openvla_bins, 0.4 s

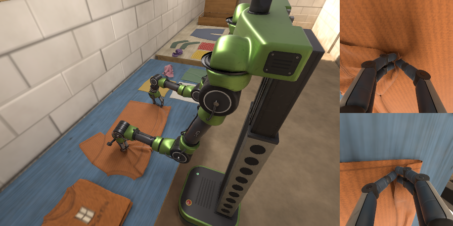R -76 -64 1416, 39 73 56, 91 -21 -36, 0, tips 0 -7 147, 12 5 148, -12 4 148. L -301 224 1107, 2 75 66, -74 -43 51, 0, tips 0 6 147, 12 -8 147, -12 -10 148. Base. Camera 1725, -2 -75 -67

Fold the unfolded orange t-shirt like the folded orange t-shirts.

120 126 129 128 128 128 0 128 128 128 128 128 128 128 128 128 121 126 127 128 128 128 0 128 128 128 128 128 128 128 128 128 128 128 128
